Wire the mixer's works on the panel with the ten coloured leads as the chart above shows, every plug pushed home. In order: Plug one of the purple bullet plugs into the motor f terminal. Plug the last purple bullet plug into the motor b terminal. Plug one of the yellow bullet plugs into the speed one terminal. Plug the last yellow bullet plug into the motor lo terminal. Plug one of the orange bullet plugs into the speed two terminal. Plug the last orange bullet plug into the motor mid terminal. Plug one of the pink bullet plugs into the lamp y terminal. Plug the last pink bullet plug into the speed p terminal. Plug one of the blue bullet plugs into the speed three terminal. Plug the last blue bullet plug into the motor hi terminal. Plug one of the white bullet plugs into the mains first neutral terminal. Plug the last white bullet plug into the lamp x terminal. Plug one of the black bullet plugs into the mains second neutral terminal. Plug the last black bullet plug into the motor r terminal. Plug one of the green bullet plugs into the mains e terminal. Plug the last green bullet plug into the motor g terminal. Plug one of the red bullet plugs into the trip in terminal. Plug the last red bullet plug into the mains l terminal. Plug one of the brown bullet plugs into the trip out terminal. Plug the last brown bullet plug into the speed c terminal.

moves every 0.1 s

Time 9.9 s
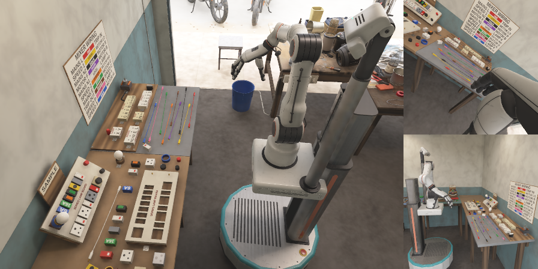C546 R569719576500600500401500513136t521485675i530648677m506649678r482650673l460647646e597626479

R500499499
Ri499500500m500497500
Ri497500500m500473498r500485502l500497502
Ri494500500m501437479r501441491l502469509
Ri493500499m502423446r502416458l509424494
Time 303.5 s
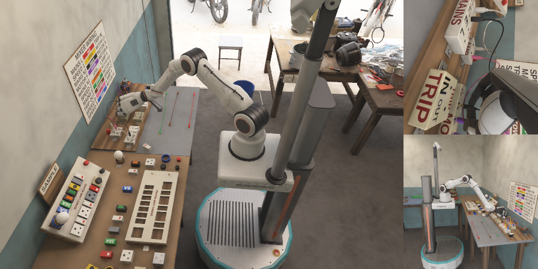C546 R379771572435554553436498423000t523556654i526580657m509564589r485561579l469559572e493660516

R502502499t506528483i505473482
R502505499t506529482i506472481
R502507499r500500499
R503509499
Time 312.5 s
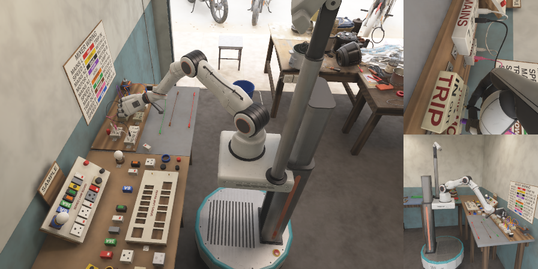C546 R380774572432553551436493423000t518557654i526580658m509564589r486561580l469559572e493664518

hold
R504511498
hold
hold
R502505499t510526484i506472481m500500501r500500501
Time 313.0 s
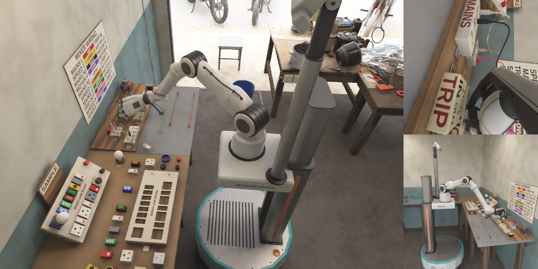C546 R380775572432553551436493423000t519557654i526580658m509564589r486561580l469559572e493665518

R500501499t508512492i504485489m500499506r500497504l501499502
R500500499t506495499i500501496m500499508r500499507l501497508
R502500498t505489501i499508498m499497512r500498508l501497510
R510498493t503488501i497509499m499499510l501498508
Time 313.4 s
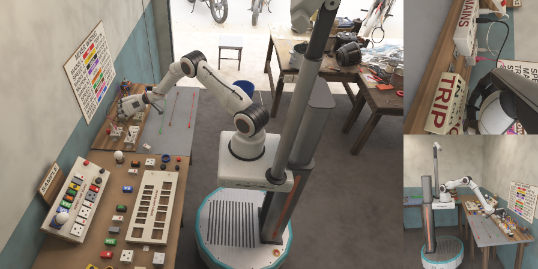C546 R380776572433555551436493423000t524553653i527581655m509562598r486559586l469556579e493664518

R518490488t502490501i498508501m499500507l501500505
R529482481i499502500m500501503r500500503
R537474475499500499500t499500500r500500503
R543470472496501495500t499502500i500499500r500500503l500500501
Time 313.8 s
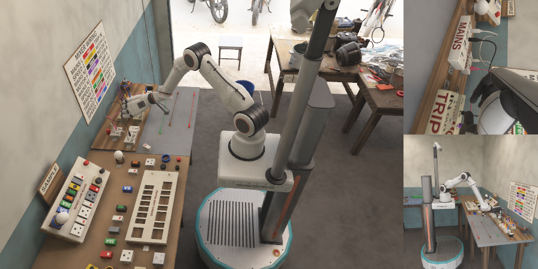C546 R392769564433555551436493423010t525543654i525589656m509561605r486558591l470556584e499651514

R543470474493503491500r500499502
R538474478488507485500r500499502
R533479483484510481500
R526484488483513481500i500499500
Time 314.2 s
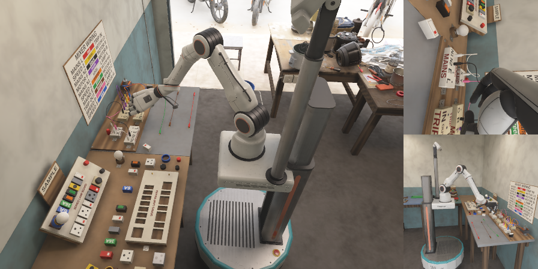C546 R407760555447571547430494429008t524546654i525589656m509561605r486557593l470555585e510632504

R522489492483514483500
R520492494482514485500
R520494496482514486500
R520497497481515487500
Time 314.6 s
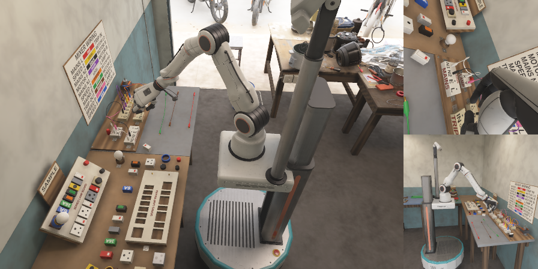C546 R420757550477592531414496449008t524546654i525588656m509561605r486557594l470556585e514626500

R520498498480516488500
R521501499478517489500
R522504499478518491500
R524508499477518492500
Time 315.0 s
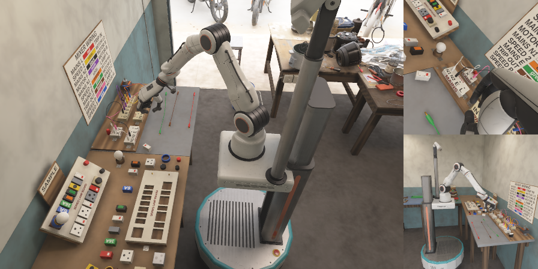C546 R430758548496600502404497474008t524546654i525588656m509561605r486557594l470556585e515627503

R525512500477518494500
R525518500480517496500
R525527499486513498500
R519530499492508499500
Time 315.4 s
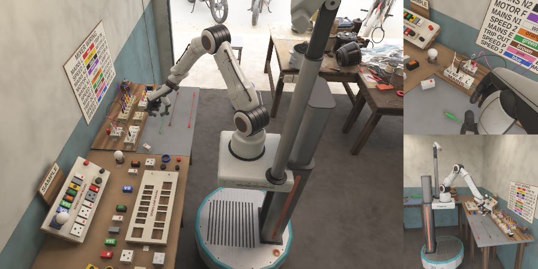C546 R439764547500597475400499497008t524546654i525588656m509561605r486557594l470556585e516633511

R511526499497504499500
R504516500
hold
R500500499
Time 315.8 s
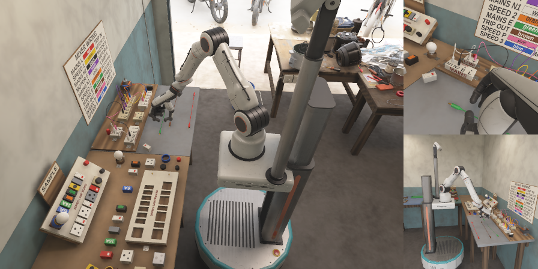C546 R444775546499596470400500502008t524546654i525588656m509561605r486557594l470556585e515637515

hold
hold
R498506493
R494515486
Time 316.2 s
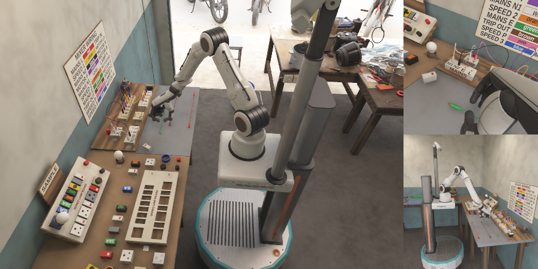C546 R443775546499596471400500502008t524546654i525588656m509561605r486557594l470556585e515637515

R493523483500501500500
R494527484
R496524489
R498517495
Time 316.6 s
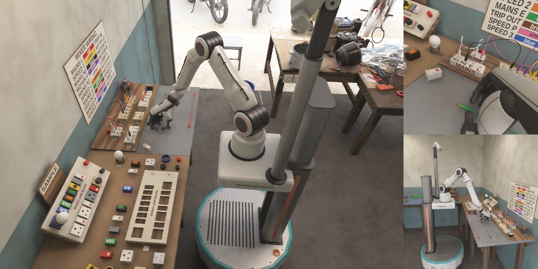C546 R440787539500596470400500502008t524546654i525588656m509561605r486557594l470556585e509642517

R500508499
hold
Rt500502500i500498500r500500499l500500499
Rt500506498i501494498m500500496r500500496l501500496
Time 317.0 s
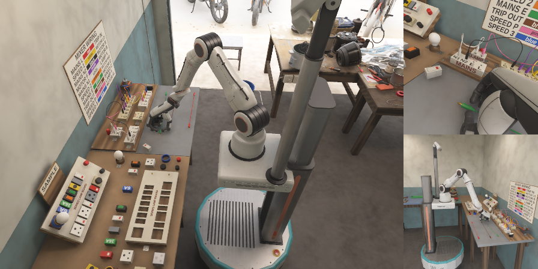C546 R440788539499596471400500503007t525546654i525588656m509561605r486557594l470556585e509643517

Rt500510497i501491496m500500495
Rt500508498i501493497r500500496l501501496
R501500499m500500495r500500496l501501496
R501497499t500500501i500499501m500500496r500500496
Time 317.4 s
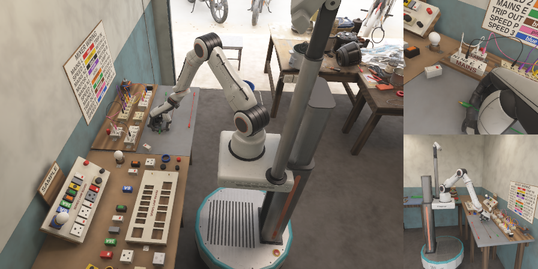C546 R440789539499596471400500503000t525554651i526581653m509561599r486557588l470556580e509643517

R501495499t499498502i499501502m500500496r500501496l500501497
R501493499t500499501i500500502m500501497l500501497
R501491499t500500501i500499501m500501497r499501498
R500488499t500502500i500497500m500501497r499501497l500501498
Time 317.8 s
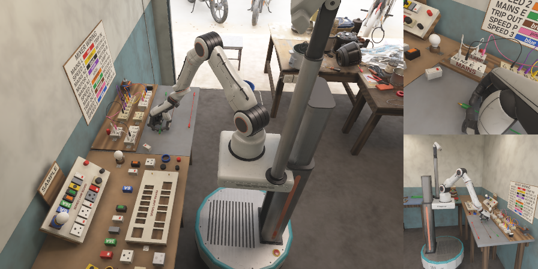C546 R440786539499596471400500503000t525553653i526581655m509562594r486558584l470558576e510642516

R500486500t500501502i500500502m500500511r500499510l500498509
R501485500t499503502i500497502
R501485500t499503501i500497501
R501490499t500504500i501495500
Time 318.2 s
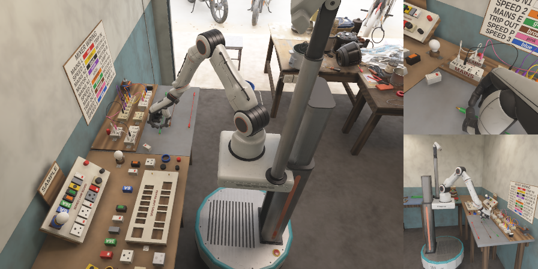C546 R440781539499596471400500503000t524555655i526579657m509562604r486557593l470555584e512638514

Rt500500499i500499499
Rt501502498i501497498m500500499r500501498l501500499
Rt501505498i501495497m500500497r500500497l501500497
R501494500t500503498i500497498
